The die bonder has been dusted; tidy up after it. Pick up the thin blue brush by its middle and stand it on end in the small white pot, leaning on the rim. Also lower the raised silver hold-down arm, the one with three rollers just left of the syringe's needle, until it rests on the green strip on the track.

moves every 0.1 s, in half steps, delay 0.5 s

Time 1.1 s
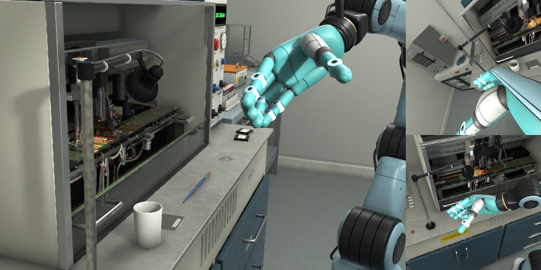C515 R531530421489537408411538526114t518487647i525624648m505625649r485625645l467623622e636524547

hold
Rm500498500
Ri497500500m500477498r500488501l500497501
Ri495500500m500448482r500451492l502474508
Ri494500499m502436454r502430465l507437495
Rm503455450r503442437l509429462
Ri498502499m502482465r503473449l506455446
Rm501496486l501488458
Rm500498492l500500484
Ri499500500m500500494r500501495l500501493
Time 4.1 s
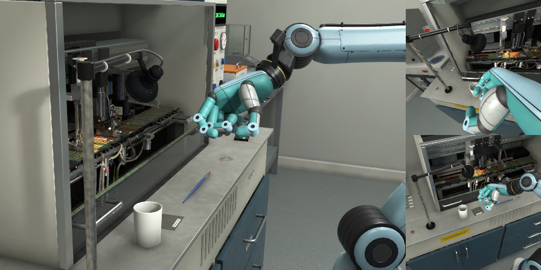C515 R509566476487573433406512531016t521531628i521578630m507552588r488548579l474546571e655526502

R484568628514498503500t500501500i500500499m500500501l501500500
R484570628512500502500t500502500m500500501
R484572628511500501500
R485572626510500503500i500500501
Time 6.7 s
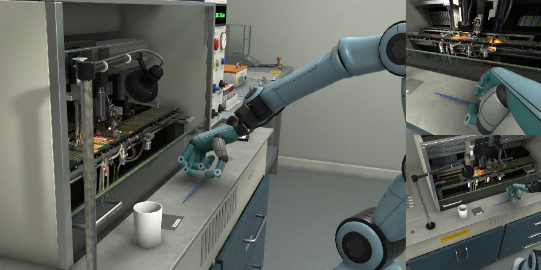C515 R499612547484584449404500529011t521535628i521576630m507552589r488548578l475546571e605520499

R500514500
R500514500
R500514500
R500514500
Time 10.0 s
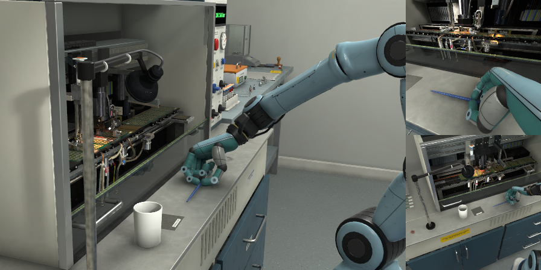C515 R499618546484584449405500530000t521543627i522563630m508552581r489548573l475547565e604521500

R498454478531510519500m500501502r499501501
R496452469537512520500l500500501
R496454461541512522500t501503499i501497499m500500502
R495458454542512523500
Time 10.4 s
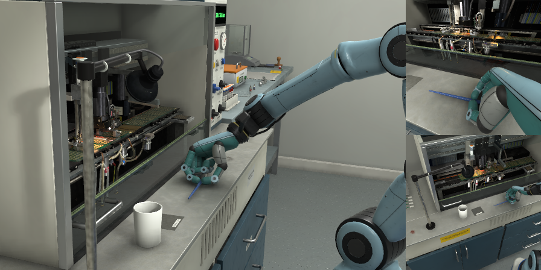C515 R499615546482586452405497531000t521543628i523563630m508552577r489548569l475548562e608521497

R495460450544512524500
R493462442543512525500
R492462434543512525500t500504498i500497498l501500501
R491460427541510524500t500504499
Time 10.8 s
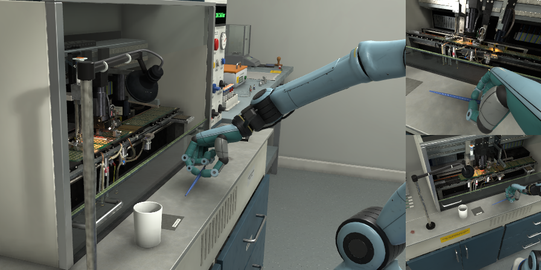C515 R498608543472590467407483534000t521543628i522564630m508553578r488549570l474548563e621524487

R491458423539508521500t500503499
R491454418537506520500
R492450417531504519500
R494446413529504518500t501504498i501496498
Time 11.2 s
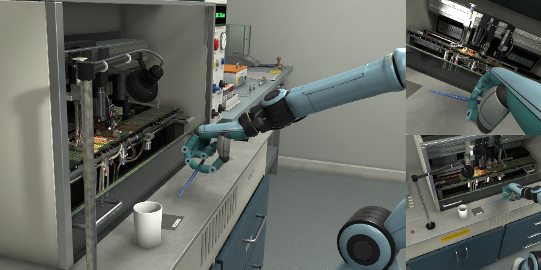C515 R496602536459591491413464533000t521543628i523563630m508553579r488549570l474548563e639530484

R498444410526504514500t501505498m500500499r500501499l500501499
R503442409523504512500i501495497m500500498r500501498l500501498
R508440409520506509500t501506497i501494497m500501497r500501497l500501498
R513438412518508505500l500500498
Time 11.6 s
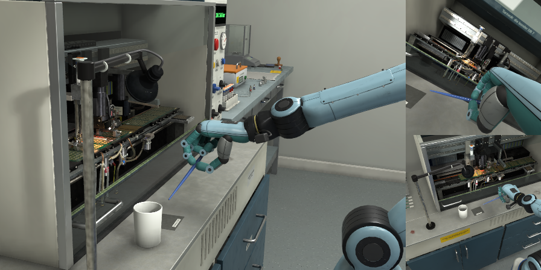C515 R494596527450586510419449528000t521543628i522564630m508553579r488550570l474548564e650529494

R517438414518512500500t501507497r500501498
R520438416518518496500m500500499
R520444416521526491500
R519452417522532484500
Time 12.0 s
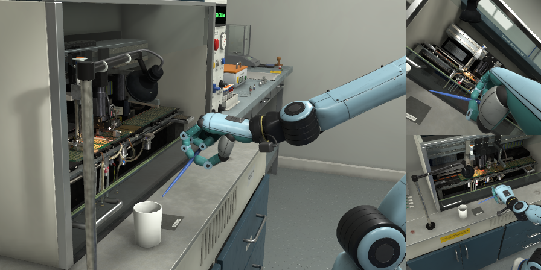C515 R493586512442578525425437521000t521543628i523564630m508553577r488550569l474549562e651524518

R514466428521534482500
R506482442519530481500
R496496457516524483500
R491506470512518486500
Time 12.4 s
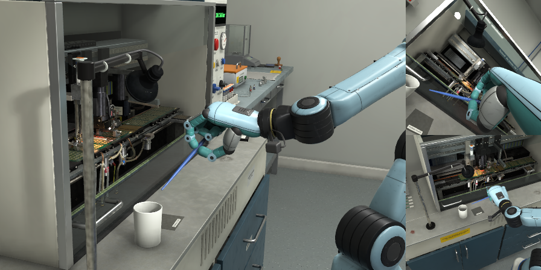C515 R496576499444574537427435520000t521544628i523564630m508554575r488551567l474549561e638520532

hold
R493504492505506496500t501505498i501495497l501501500
Rt500503498i500497498m500500501r500500501l501500501
Rm500499503r500499502l501499502
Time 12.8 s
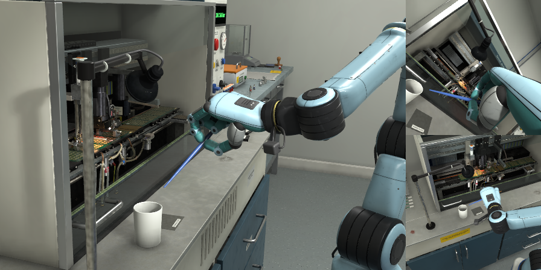C515 R499571489458573553425439525000t521544628i523564630m508554575r488551567l474549561e621514527

Rr500499503
Rm500499503l501499502
R496502498
R484512492
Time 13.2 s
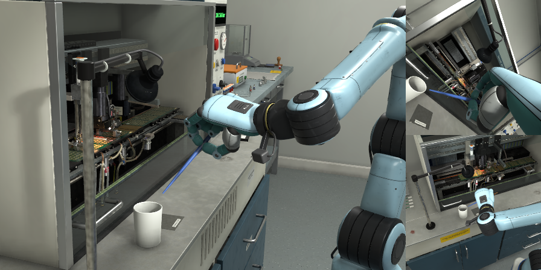C515 R498571486464573559424441527000t521544628i523564630m508554575r488551567l474550561e616512522

R469524481504502497500
R454534471506502492500
R448540466511502488500
R452538467514500482500
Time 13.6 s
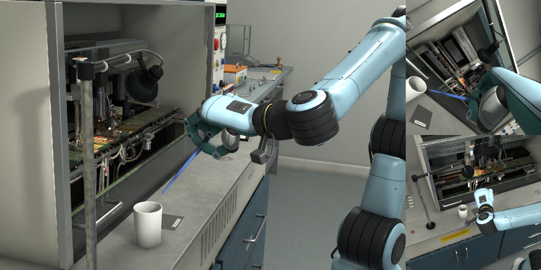C515 R498572486465573559424441527000t521543628i522564630m508552578r488550570l474548563e615512522

R459532471516500479500
R465526477517500477500
R468522479518500475500
R472518480517500477500
